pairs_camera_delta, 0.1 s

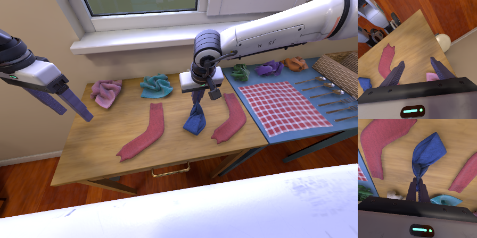R 74 -83 530, 4 29 96, -98 17 -2, 7. L -328 -18 388, 0 57 82, -97 -21 15, 90. Base. Head -8 55. Camera 1275, 0 -57 -82

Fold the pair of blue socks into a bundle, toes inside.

R: position x=+3 y=+8 z=-10 rotation rx=+6.5 ry=+0.0 rz=+0.3 grip=-1 | L: position x=+0 y=+0 z=+0 | base forward=+0 left=+0 turn_left=+0.0
